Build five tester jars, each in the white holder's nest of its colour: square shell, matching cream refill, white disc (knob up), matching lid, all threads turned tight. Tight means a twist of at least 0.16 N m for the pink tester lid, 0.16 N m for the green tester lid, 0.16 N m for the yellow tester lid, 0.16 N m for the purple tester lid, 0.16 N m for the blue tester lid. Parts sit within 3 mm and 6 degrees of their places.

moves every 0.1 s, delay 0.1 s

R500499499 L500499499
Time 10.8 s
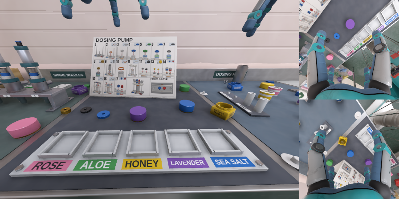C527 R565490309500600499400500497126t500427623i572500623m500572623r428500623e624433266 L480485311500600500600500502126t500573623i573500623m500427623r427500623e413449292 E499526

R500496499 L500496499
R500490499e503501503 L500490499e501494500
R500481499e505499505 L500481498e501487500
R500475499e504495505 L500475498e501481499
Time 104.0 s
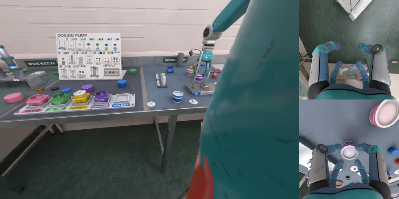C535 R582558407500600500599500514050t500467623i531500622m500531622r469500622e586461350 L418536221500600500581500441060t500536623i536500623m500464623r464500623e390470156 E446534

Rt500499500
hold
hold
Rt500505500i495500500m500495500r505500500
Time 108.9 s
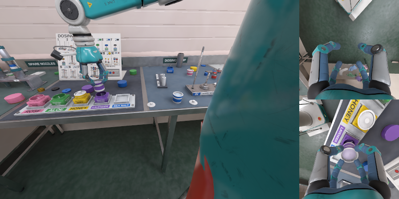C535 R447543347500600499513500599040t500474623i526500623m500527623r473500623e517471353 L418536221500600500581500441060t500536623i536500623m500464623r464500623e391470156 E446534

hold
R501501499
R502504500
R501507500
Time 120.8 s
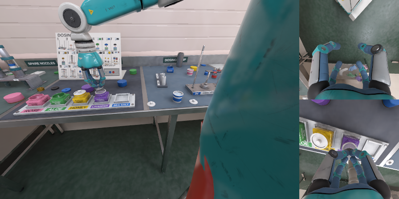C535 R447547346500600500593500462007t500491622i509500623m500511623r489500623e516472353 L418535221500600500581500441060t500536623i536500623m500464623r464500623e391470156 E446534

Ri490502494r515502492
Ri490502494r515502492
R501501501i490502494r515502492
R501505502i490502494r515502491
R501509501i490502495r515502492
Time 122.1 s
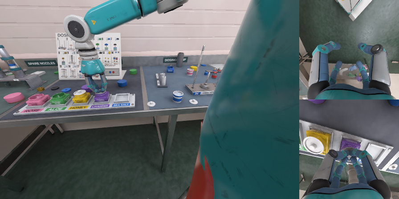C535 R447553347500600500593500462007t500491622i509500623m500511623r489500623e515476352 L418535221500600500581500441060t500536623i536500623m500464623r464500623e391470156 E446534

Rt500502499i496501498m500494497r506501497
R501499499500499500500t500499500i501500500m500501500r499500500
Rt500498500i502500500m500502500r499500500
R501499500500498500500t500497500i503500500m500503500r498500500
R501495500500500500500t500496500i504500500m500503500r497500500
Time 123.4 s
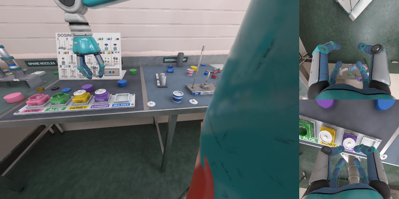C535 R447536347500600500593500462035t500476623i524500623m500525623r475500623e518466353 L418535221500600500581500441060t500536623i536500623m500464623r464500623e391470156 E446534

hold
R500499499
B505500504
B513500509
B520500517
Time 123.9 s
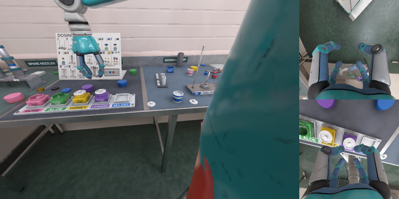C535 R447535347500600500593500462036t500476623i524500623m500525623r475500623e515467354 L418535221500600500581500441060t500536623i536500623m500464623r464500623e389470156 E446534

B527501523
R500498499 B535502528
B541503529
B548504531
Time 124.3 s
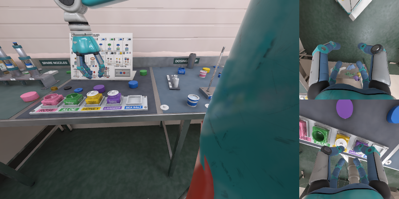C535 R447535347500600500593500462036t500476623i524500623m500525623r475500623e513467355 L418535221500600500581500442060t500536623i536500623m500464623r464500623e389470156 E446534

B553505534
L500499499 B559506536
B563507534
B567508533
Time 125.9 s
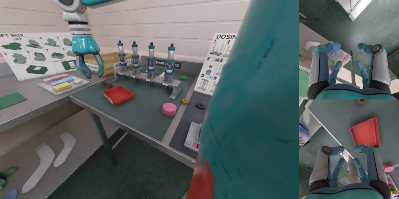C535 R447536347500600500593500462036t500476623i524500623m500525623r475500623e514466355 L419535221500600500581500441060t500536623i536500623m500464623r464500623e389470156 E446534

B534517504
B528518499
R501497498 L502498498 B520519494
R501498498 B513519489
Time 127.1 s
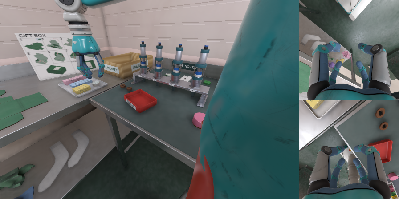C535 R447536347500600500593500462036t500476623i524500623m500525623r475500623e517466353 L418535221500600500581500441060t500536623i536500623m500464623r464500623e391470156 E446534

hold
hold
R506483503t500497500i503500500m500503500r498500500 B500500500
R513468508500499500500t500490500i510500500m500510500r490500500
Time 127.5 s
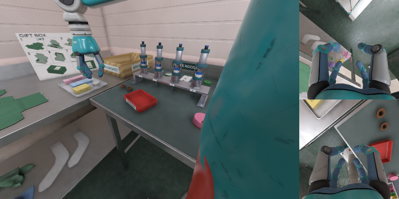C535 R447535347500600500593500462036t500475623i525500623m500525623r475500623e519465353 L418535221500600500581500441060t500536623i536500623m500464623r464500623e391470156 E446534

R526460517500496500500r491500500
R541462528500494500500
R549465534500494500500
R552468535500494500500
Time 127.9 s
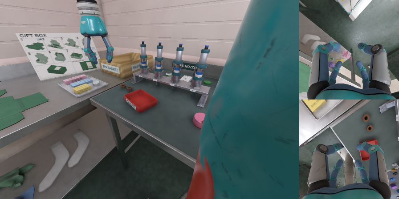C535 R460519356500600500595501468054t500466623i534500623m500534623r466500623e535457357 L418535221500600500581500441060t500536623i536500623m500464623r464500623e391470156 E446534

R551470535500494500500
R552472536500493499500
R553474536500493499500
R554476537500493500500
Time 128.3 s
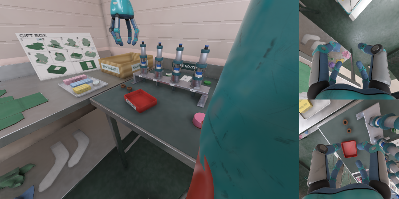C535 R482507372500600500597500477055t500466623i534500623m500534623r466500623e555452357 L418535221500600500581500441060t500536623i536500623m500464623r464500623e391470156 E446534

R555481538500493500500
R555486539500493500500
R556495539500493499500
R555504539500493499500
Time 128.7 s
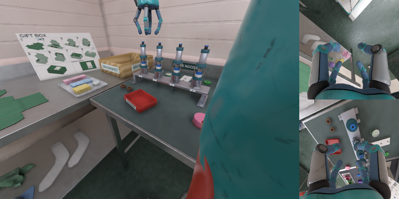C535 R505500389499600500599501487055t500466623i534500623m500534623r466500623e570450354 L418535221500600500581500441060t500536623i536500623m500464623r464500623e391470156 E446534

R552517536500493500500
R548530533500494500500 L500499500
R539544527501495500500e507506499
R529555521501496500500
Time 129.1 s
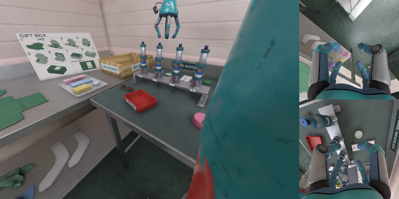C535 R526510404500600499600500496055t500466623i534500623m500534623r466500623e576452352 L418535221500600500581500441060t500536623i536500623m500464623r464500623e390470156 E446534

R518561513501497500500
R512563507
R507554504500499500500
R503540502
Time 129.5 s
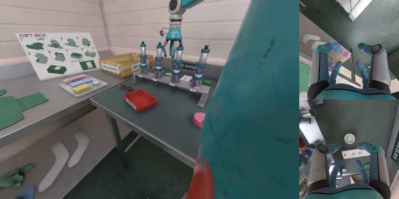C535 R534536409500600500600500500055t500466623i534500623m500534623r466500623e574460355 L418535221500600500581500441060t500536623i536500623m500464623r464500623e390470156 E446534

R500522500
R500510499
hold
R500499499
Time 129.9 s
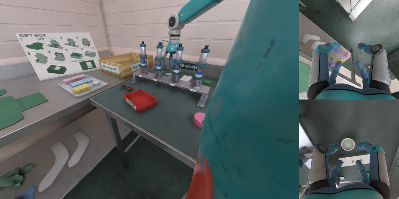C535 R534546410500600500600500500055t500466623i534500623m500534623r466500623e572463356 L418535221500600500581500441060t500536623i536500623m500464623r464500623e391470156 E446534

R499498500
hold
R499500499500499500500
R497508499500494500500
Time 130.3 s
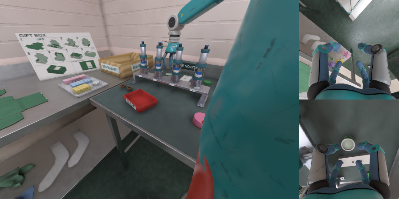C535 R534546410500600500600500500055t500466623i534500623m500534623r466500623e572463356 L418535221500600500581500441060t500536623i536500623m500464623r464500623e391470156 E446534

R495516500500490500500
R496520501500491500500
R498521500500494500500
R500518500501497500500
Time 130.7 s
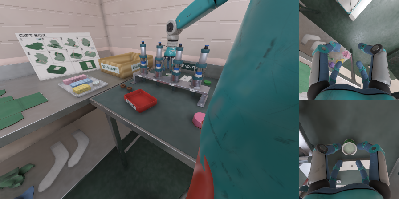C535 R532553410500600499599500512055t500466623i534500623m500534623r466500623e569468357 L418535221500600500581500441060t500536623i536500623m500464623r464500623e391470156 E446534

R500514500
R501507500
hold
hold
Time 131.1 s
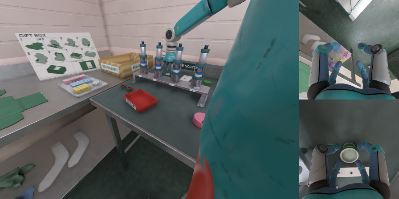C535 R532558410500600500599500514055t500466623i534500623m500534623r466500623e568470357 L418535221500600500581500441060t500536623i536500623m500464623r464500623e391470156 E446534

hold
Rt500505500i495500500m500495500r506500500
R501499499500499500500
R501499499500498500500t500505500i495500500m500495500r506500500
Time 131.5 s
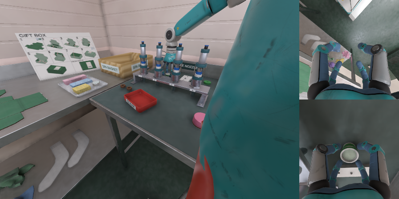C535 R532558410500600500599500514051t500468623i532500623m500532623r468500623e568470357 L418535221500600500581500441060t500536623i536500623m500464623r464500623e391470156 E446534

Rt500505500i495500500m500495500r506500500
R500497500500500500500t500504500i495500500m500495500r506500500
R500495500500502500500t500504500i498500500m500494500r501500500
R501490500t500502499i495500498m500495498r505500498
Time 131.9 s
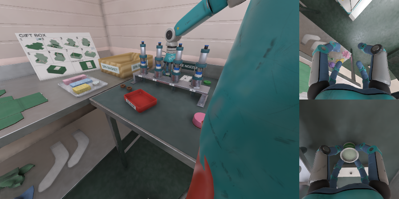C535 R532558410500600500599500515042t500473623i529500624m500529624r473500624e568470357 L418535221500600500581500441060t500536623i536500623m500464623r464500623e391470156 E446534

R501482499t500506498i490500497m500490496r511500496
R500469499t500507497i489500496m500489495r512500495
R500457499
R499446498m500490497r511500496
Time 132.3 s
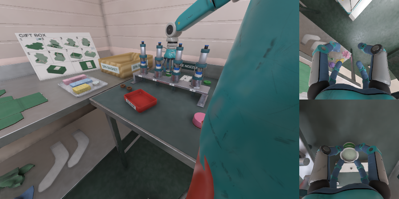C535 R532548410500600500599500514040t500473623i528500623m500527623r474500623e571463356 L418535221500600500581500441060t500536623i536500623m500464623r464500623e391470156 E446534

R497440497
R495437495
R493438492
R489438488
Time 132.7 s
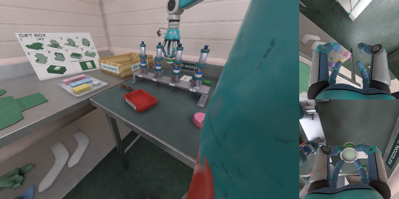C535 R531527409500600500599500514040t500474623i527500623m500527623r474500623e575456354 L418535221500600500581500441060t500536623i536500623m500464623r464500623e390470156 E446534

R485441484
R479447478e498485497
R473453472
R466467466
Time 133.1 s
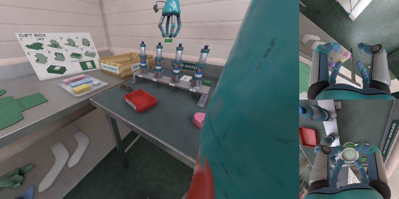C535 R522500401500600501599500514040t500474623i527500623m500527623r474500623e576448351 L418535221500600500581500441060t500536623i536500623m500464623r464500623e390470156 E446534

R460480460
R458497458499500500500
R458509458
R460521460
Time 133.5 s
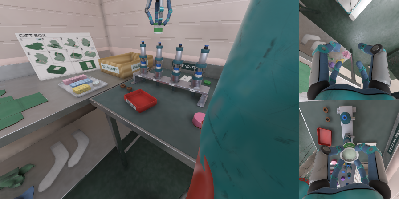C535 R508493386500600500599500514040t500474623i527500623m500527623r474500623e572447353 L418535221500600500581500441060t500536623i536500623m500464623r464500623e391470156 E446534

R461528461e478504507
R464535465
R467539468
R474546473
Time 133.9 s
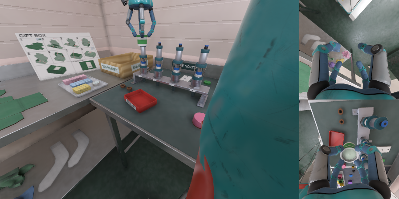C535 R489508368500600500599500514040t500474623i527500623m500527623r474500623e559451357 L418535221500600500581500441060t500536623i536500623m500464623r464500623e391470156 E446534

R479550478
R487547486
R494539493
R499522497
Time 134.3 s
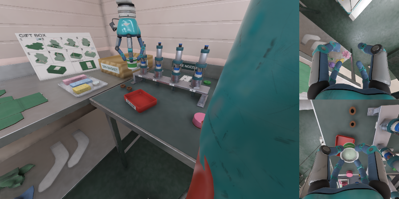C535 R482526360500600500599500514040t500474623i527500623m500527623r474500623e553458359 L418535221500600500581500441060t500536623i536500623m500464623r464500623e391470156 E446534

R501507499
hold
hold
hold
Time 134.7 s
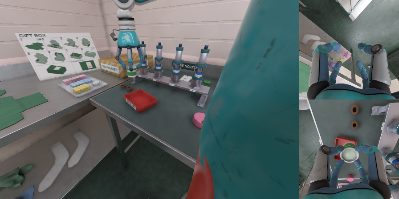C535 R481532359500600500599500514040t500474623i527500623m500527623r474500623e551461359 L418535221500600500581500441060t500536623i536500623m500464623r464500623e391470156 E446534

B496500499
B490500497
B483500495
B475500494
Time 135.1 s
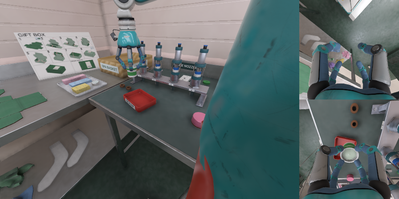C535 R482532359500600500599500514040t500474623i527500623m500527623r474500623e554460358 L418535221500600500581500441060t500536623i536500623m500464623r464500623e392470155 E446534

B468500492
B462500490
B455499488
B449499485
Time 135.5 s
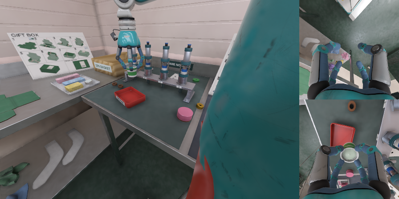C535 R482532359500600500599500514040t500474623i527500623m500527623r474500623e555460357 L419535221500600500581500441060t500536623i536500623m500464623r464500623e393470154 E446534

B444499481
B440499479
B436499477
R502498499 B433499475
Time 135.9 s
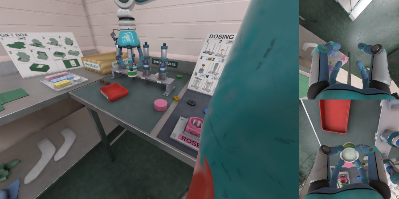C535 R482532359500600500599500514040t500474623i527500623m500527623r474500623e556460356 L418535221500600500581500441060t500536623i536500623m500464623r464500623e393470154 E446534

Rr510499497 B430500472
B427500469
L502498500 B427500469
B427500467
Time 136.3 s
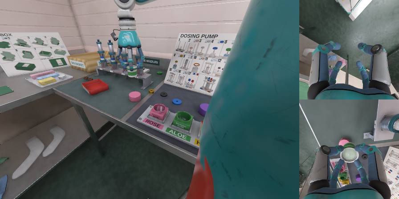C535 R482532359500600500599500514040t500474623i527500623m500527623r474500623e556460356 L418535221500600500581500441060t500536623i536500623m500464623r464500623e393470154 E446534

B428501465
R501498500 B430501465
B431501465
B435501466
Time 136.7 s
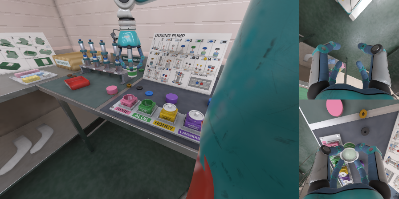C535 R482532360500600500599500514040t500474623i527500623m500527623r474500623e556460356 L418535221500600500581500441060t500536623i536500623m500464623r464500623e393470155 E446534

B438501466
B444501468
B449501469
B454501471
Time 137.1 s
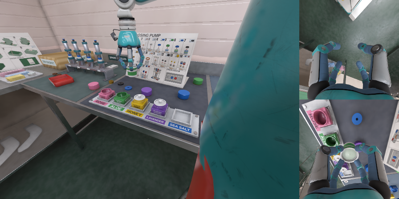C535 R482532360500600500599500514040t500474623i527500623m500527623r474500623e554460357 L418535221500600500581500441060t500536623i536500623m500464623r464500623e392470155 E446534

L500499499 B459501473
B466500475
B474500477
B481500478
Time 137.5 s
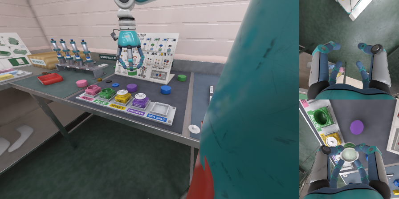C535 R482532360500600500599500514040t500474623i527500623m500527623r474500623e553460358 L418535221500600500581500442060t500536623i536500623m500464623r464500623e391470156 E446534

B488500482
R499499500
hold
hold
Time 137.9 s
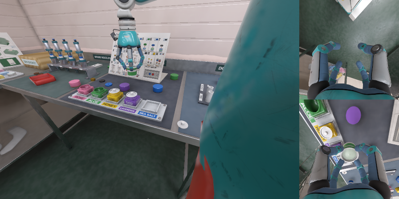C535 R481532360500600500599500514040t500474623i527500623m500527623r474500623e552460359 L418535221500600500581500442060t500536623i536500623m500464623r464500623e390470156 E446534

hold
hold
hold
hold
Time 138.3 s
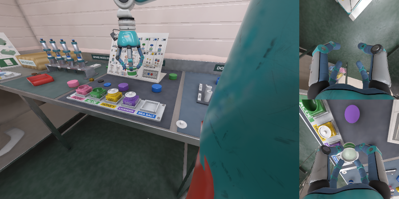C535 R481532360500600500599500514040t500474623i527500623m500527623r474500623e551460359 L418535221500600500581500441060t500536623i536500623m500464623r464500623e390470156 E446534

hold
hold
R487491498500492500500 B500500500
R472485496500482500500
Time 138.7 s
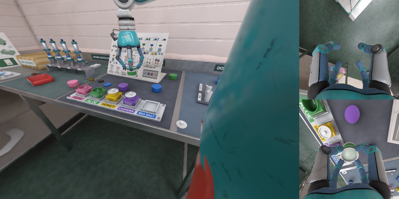C535 R481532360500600500599500515040t500474623i527500623m500527623r474500623e550461359 L418535221500600500581500441060t500536623i536500623m500464623r464500623e390470156 E446534

R455488495500472500500
R445497494501466500500
R441504493501463500500
R441509493500463500500
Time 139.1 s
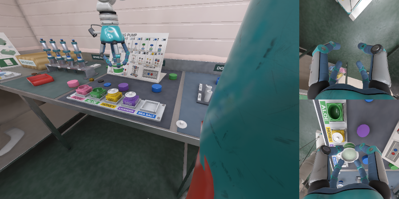C535 R460529357500600500583500556040t500474623i527500623m500527623r474500623e529464357 L418535221500600500581500441060t500536623i536500623m500464623r464500623e391470156 E446534

R448516494500467500500
R458521495500473501500
R476523497501484501500
R492521499501494501500
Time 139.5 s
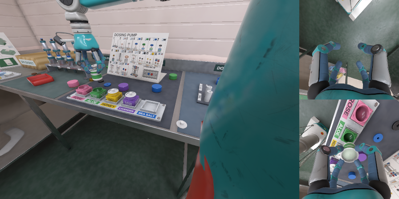C535 R440537355500600499551500586040t500474623i527500623m500527623r474500623e510472350 L418535221500600500581500441060t500536623i536500623m500464623r464500623e391470156 E446534

R500513500
R502505500
hold
hold
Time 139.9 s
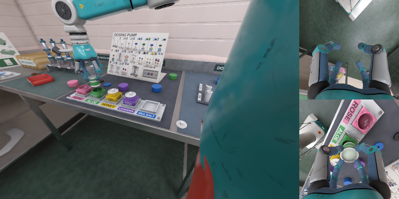C535 R439542355500600500549500587040t500474623i527500623m500527623r474500623e510474349 L418535221500600500581500441060t500536623i536500623m500464623r464500623e391470156 E446534

hold
R502500498
R503503497
R503505498
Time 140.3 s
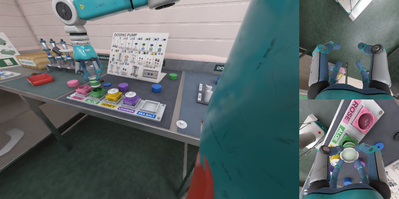C535 R439543355500600500549500587040t500474623i527500623m500527623r474500623e510474349 L418535221500600500581500441060t500536623i536500623m500464623r464500623e391470156 E446534

R502505499
R501506499
R501507499
R501511499i490499497r510499497
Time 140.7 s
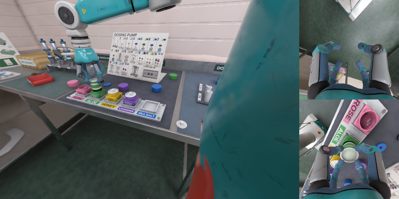C535 R440546354500600500549500587040t500474623i527500623m500527623r474500623e510476349 L418535221500600500581500441060t500536623i536500623m500464623r464500623e391470156 E446534

R501514499i490499497r510499497
R501515500i490499497r510499497
R501512500i490499497r510499497
R501508500i490499497r510499497
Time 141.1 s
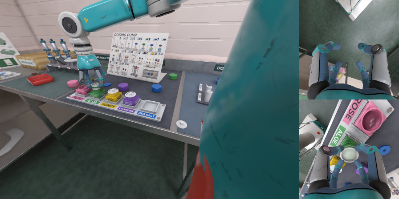C535 R440552354500600500549500587040t500474623i527500623m500527623r474500623e510479349 L418535221500600500581500441060t500536623i536500623m500464623r464500623e391470156 E446534

R500505499i490499497r510499497
Ri490499497r510499497
Ri490499497r510499497
Ri490499497r510499497
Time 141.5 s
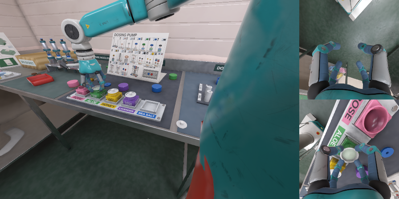C535 R440555354500600500549500587040t500474623i527500623m500527623r474500623e509481348 L418535221500600500581500441060t500536623i536500623m500464623r464500623e391470156 E446534

Ri490499497r510499497
Rt500505499i492499498m500493498r508499498
Rt500502499i497500499m500497499r503500499
R501498500500501500500t500499500i501500500m500501500r499500500
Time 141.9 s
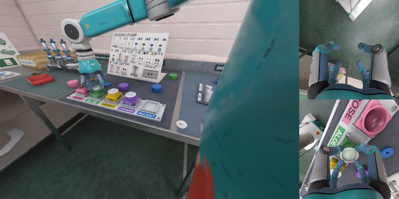C535 R440555354500600500549500587041t500473623i528500623m500527623r474500623e509481348 L418535221500600500581500441060t500536623i536500623m500464623r464500623e391470156 E446534

R501498500500502500500t500498500i502500500m500502500r498500500
Rt500497500i503500500m500503500r497500500
R501494499500500500500t500496500i504500500m500504500r496500500
R503488500500499500500t500492500i508500500m500508500r490500500
